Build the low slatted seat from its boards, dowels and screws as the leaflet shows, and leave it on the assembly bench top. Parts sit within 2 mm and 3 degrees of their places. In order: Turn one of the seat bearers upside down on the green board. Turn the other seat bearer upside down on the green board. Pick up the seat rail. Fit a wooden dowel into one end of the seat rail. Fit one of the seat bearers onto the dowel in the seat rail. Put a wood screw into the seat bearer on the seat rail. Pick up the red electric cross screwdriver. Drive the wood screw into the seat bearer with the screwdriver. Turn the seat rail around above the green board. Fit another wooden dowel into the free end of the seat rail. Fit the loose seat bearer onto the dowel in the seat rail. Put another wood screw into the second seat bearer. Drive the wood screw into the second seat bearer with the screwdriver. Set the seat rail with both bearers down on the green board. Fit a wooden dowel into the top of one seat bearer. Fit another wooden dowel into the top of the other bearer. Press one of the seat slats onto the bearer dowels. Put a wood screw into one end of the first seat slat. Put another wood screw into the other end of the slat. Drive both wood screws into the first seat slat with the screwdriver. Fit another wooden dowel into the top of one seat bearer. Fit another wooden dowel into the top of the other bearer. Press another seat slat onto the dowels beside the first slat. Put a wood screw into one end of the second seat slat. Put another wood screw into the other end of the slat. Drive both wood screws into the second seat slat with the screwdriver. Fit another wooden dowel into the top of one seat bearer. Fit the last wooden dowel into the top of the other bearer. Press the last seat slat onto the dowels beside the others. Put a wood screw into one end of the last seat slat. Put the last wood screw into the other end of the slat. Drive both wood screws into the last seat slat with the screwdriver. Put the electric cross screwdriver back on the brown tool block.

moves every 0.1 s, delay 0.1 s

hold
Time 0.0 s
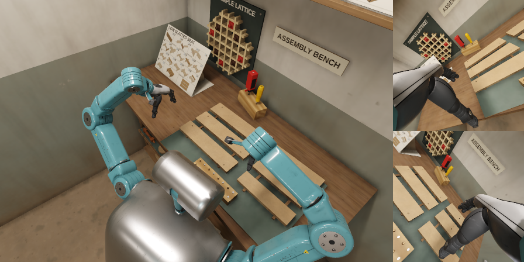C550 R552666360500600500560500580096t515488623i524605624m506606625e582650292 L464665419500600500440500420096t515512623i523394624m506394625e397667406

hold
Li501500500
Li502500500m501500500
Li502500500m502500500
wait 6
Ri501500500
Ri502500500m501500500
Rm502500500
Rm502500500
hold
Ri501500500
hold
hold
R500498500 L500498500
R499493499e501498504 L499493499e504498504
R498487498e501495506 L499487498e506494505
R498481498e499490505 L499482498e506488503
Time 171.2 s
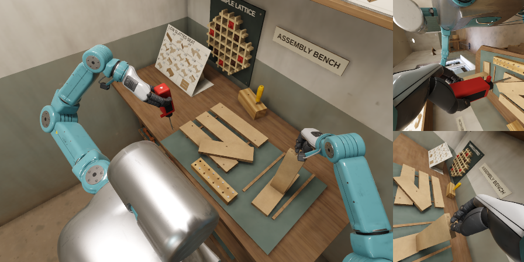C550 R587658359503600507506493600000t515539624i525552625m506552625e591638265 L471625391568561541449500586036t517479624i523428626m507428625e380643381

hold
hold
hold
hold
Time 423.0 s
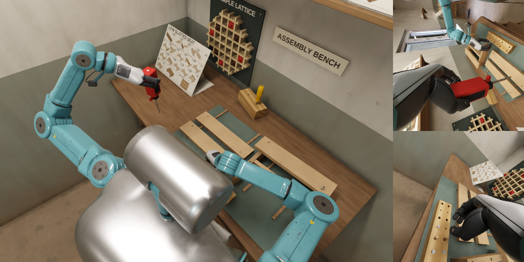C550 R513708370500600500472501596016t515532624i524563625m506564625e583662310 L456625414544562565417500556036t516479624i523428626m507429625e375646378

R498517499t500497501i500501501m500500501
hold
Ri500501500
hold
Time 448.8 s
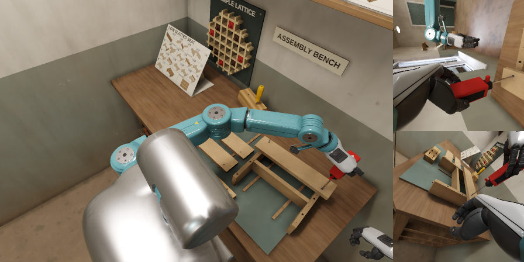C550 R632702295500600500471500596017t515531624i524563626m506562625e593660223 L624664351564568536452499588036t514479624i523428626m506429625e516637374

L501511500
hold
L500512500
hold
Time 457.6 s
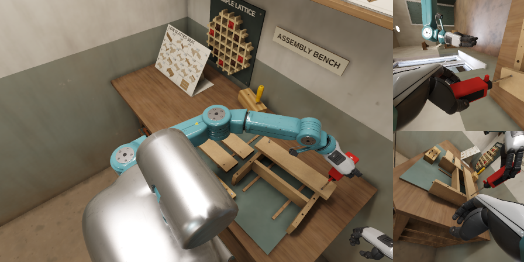C550 R631702295501600500471500596017t515531624i524563626m506562625e593660223 L625666352564568537451499587036t514478624i522427626m505429625e516639374

hold
hold
hold
L499511499
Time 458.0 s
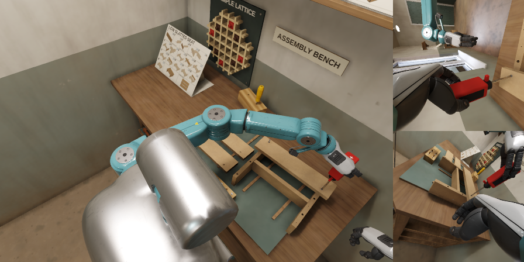C550 R631702295501600500471500596017t515531624i524563626m506562625e593660223 L625666352564568537451499587036t514478624i522427626m505429625e516639374

L499505499
L499500499
L499496499
L499491499e500493498
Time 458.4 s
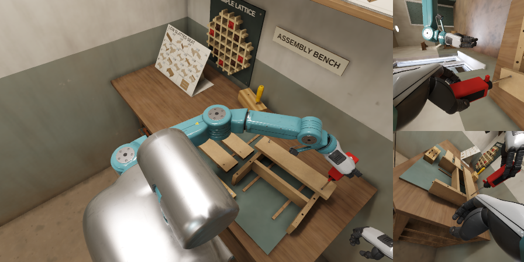C550 R632703295500600500471500596017t515531624i524563626m506562625e593660223 L624666351563569536452498587036t515479624i523427626m506429625e516638374

L498486501e500490499
L492480509e494490509
L485478520e487490520
L477475532500501499500e480489531
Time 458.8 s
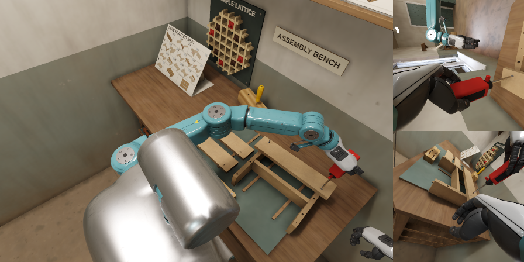C550 R632702295500600500471500596017t515531624i524563626m506562625e593660223 L623661352563569535453498588036t516479624i523428626m506429625e515635375

L471475540e474489536
L467478546e468493538
L464482549501500500500e466497537
L463488551e463500535
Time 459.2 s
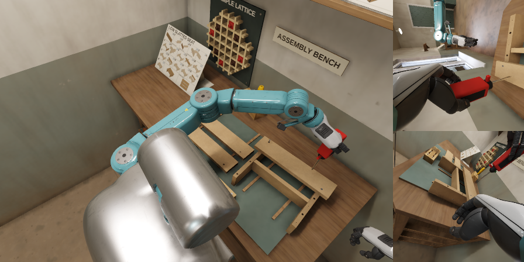C550 R632702295500600500471500596017t515531624i524563626m506562625e593659223 L612651368564568535453498588036t516479624i524428626m506429625e504631389

L463492551500500500500e462503532
L463496551e462508529
L464501549e466510524
L468506544e468512520
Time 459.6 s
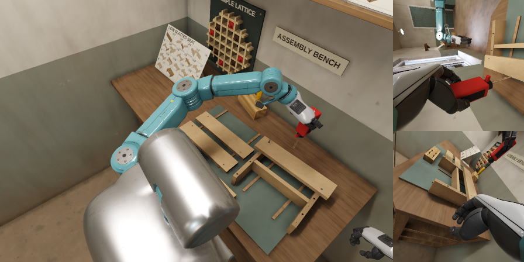C550 R632703295500600500471500596017t515531624i524563626m506562625e593660223 L596647389564568536453498588036t516479624i524428626m507429625e489632403

L472509537e471511516
L478516530e478512512
L485513523501500500500
L490516512
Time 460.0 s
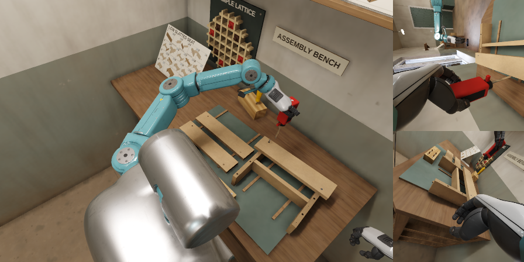C550 R632702295500600500471500596017t515531624i524563626m506562625e593660223 L585651405564568535453498588036t516479624i524428626m507429625e477637410

L496515504
L500509501
L500502500
hold
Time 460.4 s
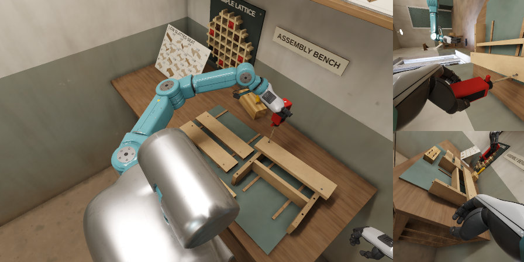C550 R632703295500600500471500596017t515531624i524563626m506562625e593660223 L582657409564568536453497588036t516479624i524428626m507429625e474640411

hold
L500500500
hold
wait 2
L500504499500500499500
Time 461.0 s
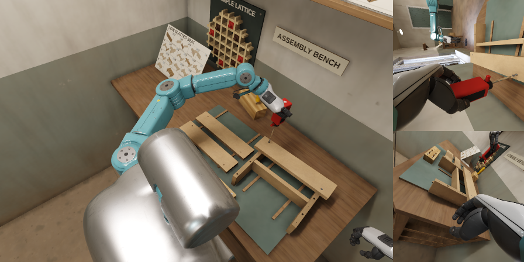C550 R632703295500600500471500596017t515531624i524563626m506562625e593660223 L582657409564568536453497588036t516479624i524428626m507429625e474641411

L501509499
hold
L500502500
hold
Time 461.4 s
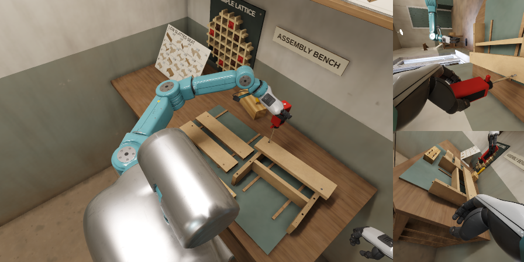C550 R632703295500600500471500596017t515531624i524563626m506562625e593660223 L582660409565567536453498588036t516479624i524428626m507429625e474642411

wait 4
L499499500
L499500501
L499501500
L499501500
L499502500
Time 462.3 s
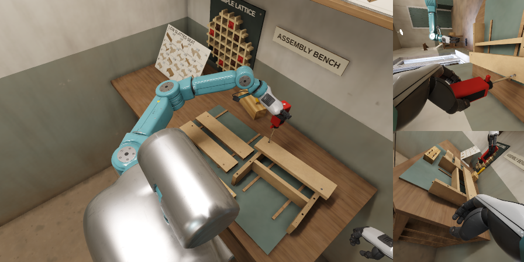C550 R632703295500600500471500596017t515531624i524563626m506562625e593660223 L582660409565567536453498588036t516479624i524428626m507429625e473642412

L500502500
L500502500
L500502500
L500503500
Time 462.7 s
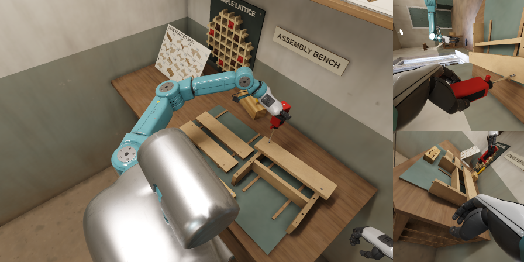C550 R632703295500600500471500596017t515531624i524563626m506562625e593660223 L582661409565567536453498588036t516479624i524428626m507429625e473643412

L500504500
L500506500
L500507500
L500509501
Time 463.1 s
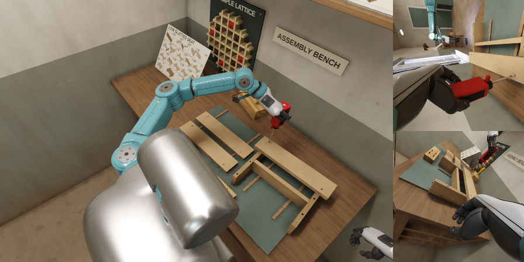C550 R632702295500600500471500596017t515531624i524563626m506562625e593660223 L582661409565567536453498588036t515479624i523428626m506429625e473643412

L500510501
L500510501
hold
L501510502
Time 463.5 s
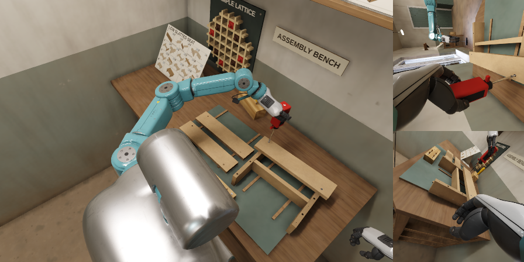C550 R632702295500600500471500596017t515531624i524563626m506562625e593660223 L582662409566566536453498588036t514479624i523428626m506429625e473644412

hold
L500510501
hold
hold
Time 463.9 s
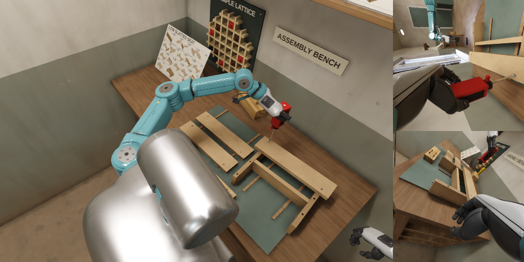C550 R632703295500600500471500596017t515531624i524563626m506562625e593660223 L582662409566566536453499588036t514479624i523428626m506429625e473644412

hold
hold
hold
hold
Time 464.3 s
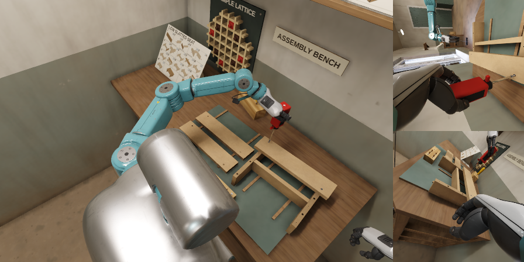C550 R632703295500600500471500596017t515531624i524563626m506562625e593660223 L582662409566566536453499588036t514479624i523428626m506429625e473644412

hold
hold
hold
L500509501
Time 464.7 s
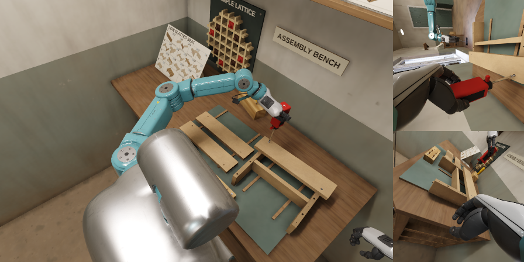C550 R632702295500600500471500596017t515531624i524563626m506562625e593660223 L582662409566566536453499588036t514479624i523428626m506429625e473644412

hold
L500510501
hold
hold
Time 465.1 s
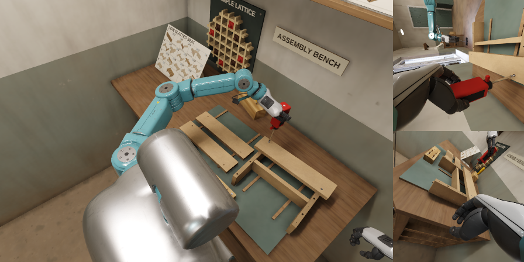C550 R632702295500600500471500596017t515531624i524563626m506562625e593660223 L582662409566566536453499588036t514479624i523428626m506429625e473644412

L501510502
hold
L500510501
hold
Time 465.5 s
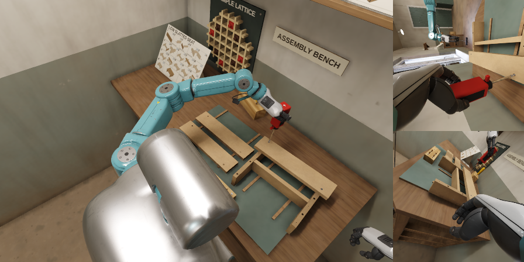C550 R632702295500600500471500596017t515531624i524563626m506562625e593660223 L583663409566566536453499588036t514479624i523428626m506429625e473644412

L500511501
hold
hold
hold
